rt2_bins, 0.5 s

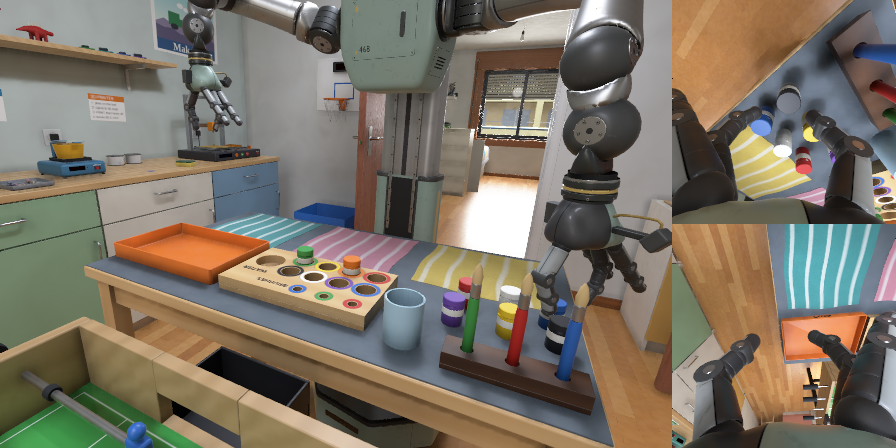R 480 -338 292, 1 1 -100, -15 99 1, 56, tips 0 -38 145, 23 99 132, 0 36 147, -23 99 132. L 511 545 80, -5 4 -100, 82 -57 -6, 51, tips 0 35 145, 23 -103 129, 0 -34 146, -23 -103 129. Base. Camera 1072 542 318, -77 -56 -29, -59 80 2

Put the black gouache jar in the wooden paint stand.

0 128 128 128 128 128 128 141 128 128 128 128 128 128 128 128 128 128 128 128 129 127 125 128 127 128 150 128 128 128 128 128 128 128 128 128 128 128 128 128 128 128
